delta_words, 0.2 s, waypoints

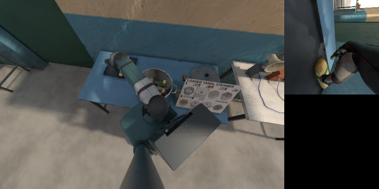R -355 840 791, 15 71 69, -98 0 21, 36, tips 15 12 124, 15 82 125, 6 44 74. Base. Head -36 66. Camera 890, 0 91 41, 100 0 0

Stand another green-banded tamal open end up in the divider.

R right 2 down 16 away 12 cw 1 open 1t500500500i500500500m500500500 B500500500 E500500
